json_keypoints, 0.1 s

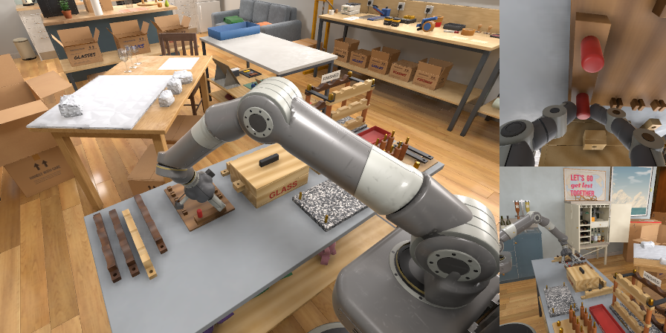R 674 167 63, 7 -47 -88, 100 6 5, 14, tips 0 -19 176, 30 120 161, 0 18 178, -30 120 162. Base. Camera -1 450 784, 67 -42 -62, -55 -83 -3
{"arm": {"points": [665.3, 223.4, 168.1, 657.4, 165.6, 61.9, 690.9, 167.7, 63.6], "thumb": [0.0, -19.1, 175.7], "index": [30.3, 119.7, 161.3], "middle": [0.0, 17.9, 177.7], "ring": [-30.3, 119.6, 161.5]}, "base": [0.0, 0.0, 0.000]}

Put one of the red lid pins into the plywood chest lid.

{"arm": {"points": [665.4, 223.6, 169.9, 664.3, 166.2, 64.1, 684.2, 167.5, 65.1], "thumb": [0.0, -14.8, 174.4], "index": [30.3, 111.7, 167.3], "middle": [0.0, 11.3, 175.4], "ring": [-30.3, 111.6, 167.5]}}
